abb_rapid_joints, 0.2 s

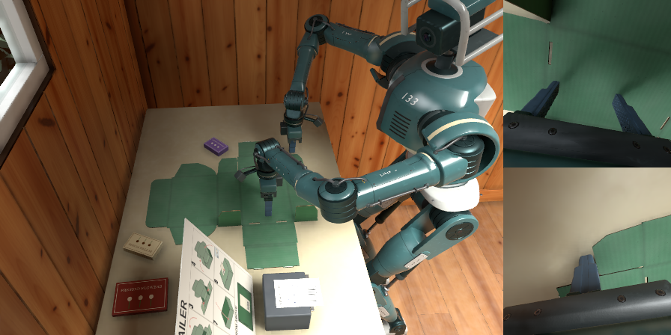R joints 91 51 -117 119 -103 67 -108, 370 -207 18, 0 0 -100, 3 100 0, 0. L joints 81 17 -98 82 82 -79 65, 484 47 27, 0 2 -100, -1 -100 -2, 86. Torso joints 356. Base. Camera 576 943 1023, -4 -73 -69, -100 7 -2
T_ROB_R: MoveAbsJ [91.2,51.1,-116.7,119.0,-102.5,67.2,-108.2], vmax, fine, tool0;
T_ROB_R: g_MoveTo 0.0;
T_ROB_L: MoveAbsJ [80.7,17.3,-98.0,82.2,81.9,-79.3,65.5], vmax, fine, tool0;
T_ROB_L: g_MoveTo 86.3;
Set_torso [355.7];
Set_base [0.0,0.0,0.0];

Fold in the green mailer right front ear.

T_ROB_R: MoveAbsJ [91.5,50.2,-118.7,117.9,-102.6,65.6,-108.2], vmax, fine, tool0;
T_ROB_L: MoveAbsJ [80.4,16.5,-100.9,80.6,82.1,-76.2,65.2], vmax, fine, tool0;
Set_torso [351.7];
Set_base [-0.1,0.0,0.0];
